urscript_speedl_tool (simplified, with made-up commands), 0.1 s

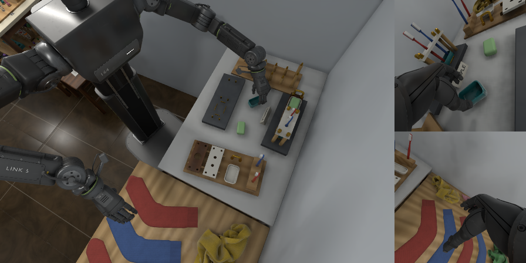R -288 712 72, 0 100 0, 74 0 -68, 81, tips 13 -10 103, 18 89 104, 3 90 105, -11 90 102, -24 88 86. L 215 919 565, 0 100 0, -41 0 91, 50, tips 13 -8 105, 20 -71 105, 5 -71 105, -8 -34 56, -18 -33 50. Base. Camera 978, -7 92 40, 100 8 0

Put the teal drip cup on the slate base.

right: speedl(in_tool([0.000, 0.000, 0.000, 0.00, 0.00, 0.00]), a=5)
right: rq_move(0)
right: set_thumb([0.000, 0.000, 0.000])
right: set_index([0.000, 0.000, 0.000])
right: set_middle([0.000, 0.000, 0.000])
right: set_ring([0.000, 0.000, 0.000])
right: set_little([0.000, 0.000, 0.000])
left: speedl(in_tool([-0.002, 0.006, 0.050, 0.00, 0.00, 0.00]), a=5)
left: rq_move(96)
left: set_thumb([0.000, 0.000, 0.000])
left: set_index([0.000, 0.000, 0.000])
left: set_middle([0.000, 0.000, 0.000])
left: set_ring([0.000, 0.000, 0.000])
left: set_little([0.000, 0.000, 0.000])
set_base([0.000, 0.000, 0.00])
